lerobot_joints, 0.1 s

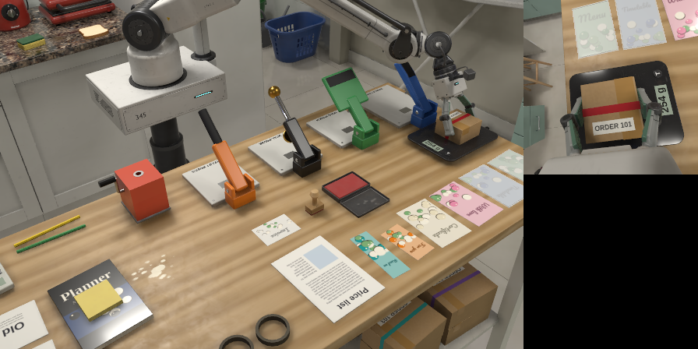R joints -43 67 120 -23 67 -132, 794 599 47, 53 0 -85, 0 -100 0, 91. Torso joints 374. Base. Camera 1580 -599 882, -68 43 -59, 56 82 -5
{"j1.pos": -43.5, "j2.pos": 67.1, "j3.pos": 119.7, "j4.pos": -23.4, "j5.pos": 67.3, "j6.pos": -131.9, "grip.pos": 72, "t1.pos": 374.0, "forward.pos": 0.0, "left.pos": 0.0, "turn_left.pos": 0.0}

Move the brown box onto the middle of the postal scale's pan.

{"j1.pos": -43.5, "j2.pos": 67.1, "j3.pos": 119.8, "j4.pos": -23.5, "j5.pos": 67.2, "j6.pos": -131.9, "grip.pos": 71, "t1.pos": 374.0, "forward.pos": 0.0, "left.pos": 0.1, "turn_left.pos": 0.0}
